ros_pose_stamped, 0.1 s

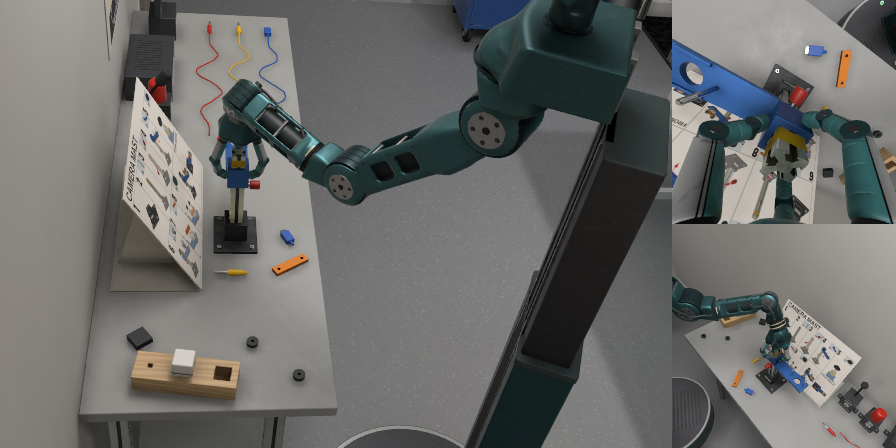R 588 -204 205, 1 -2 -100, -41 91 -2, 44, tips 0 -27 151, 28 16 152, -28 16 152. Base. Camera 74 1103 1360, 15 -72 -68, -94 -31 12
pose: {position: {x: 0.5885, y: -0.2041, z: 0.2047}, orientation: {x: -0.211, y: 0.978, z: -0.011, w: 0.004}}
gripper: {position: 0.0445}
thumb: {thumb_x: 0.0000, thumb_y: -0.0271, thumb_z: 0.1514}
index: {index_x: 0.0277, index_y: 0.0160, index_z: 0.1516}
middle: {middle_x: -0.0282, middle_y: 0.0163, middle_z: 0.1519}
base: {forward: 0.0000, left: 0.0000, turn_left: 0.000}

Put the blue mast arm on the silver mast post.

pose: {position: {x: 0.5877, y: -0.2046, z: 0.2006}, orientation: {x: -0.210, y: 0.977, z: -0.014, w: 0.005}}
gripper: {position: 0.0294}
thumb: {thumb_x: 0.0000, thumb_y: -0.0121, thumb_z: 0.1454}
index: {index_x: -0.0073, index_y: 0.0060, index_z: 0.1346}
middle: {middle_x: 0.0068, middle_y: 0.0063, middle_z: 0.1358}
